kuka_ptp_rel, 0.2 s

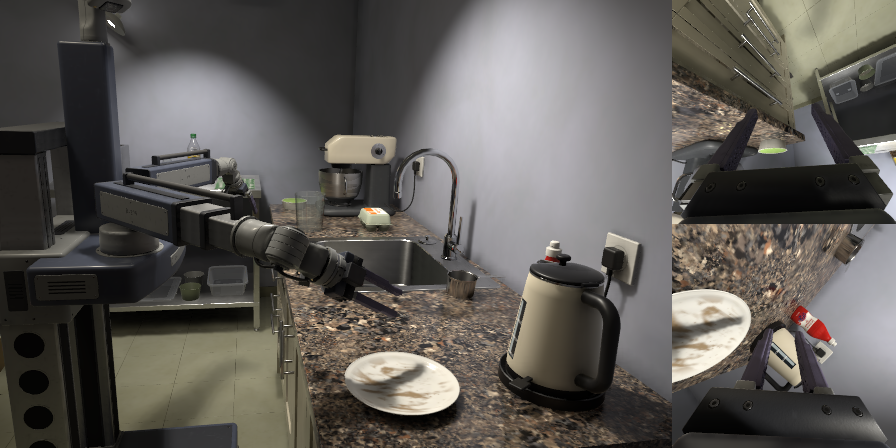R joints 48 58 58 55 -63 -11, 595 -521 1035, 85 14 -51, 36 55 76, 32. L joints 61 4 6 0 -55 0, 314 649 960, 28 50 -82, -88 48 0, 80. Torso joints 666. Camera 328 -1356 1396, 17 96 -24, 98 -17 3

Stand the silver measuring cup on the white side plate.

R: PTP_REL {A1 -5.74, A2 -0.7, A3 -0.7, A4 -3.88, A5 5.19, A6 -1.00}
